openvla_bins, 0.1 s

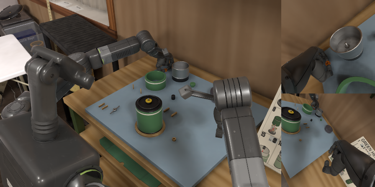R 222 98 796, 5 81 58, 33 -57 75, 16, tips 17 25 106, 17 69 108, 6 44 74, -10 40 66, -21 39 59. L 119 -106 1377, 6 81 58, -74 43 -52, 5, tips 18 -32 106, 18 -60 108, 7 -45 63, -10 -42 57, -22 -42 51. Base. Camera 745, -6 -81 -59

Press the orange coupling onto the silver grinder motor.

128 128 128 128 128 128 43 128 128 128 128 128 128 128 128 128 128 128 128 128 128 128 127 125 126 128 128 128 0 128 128 128 128 128 128 128 128 128 128 127 127 128 128 128 128 128 128
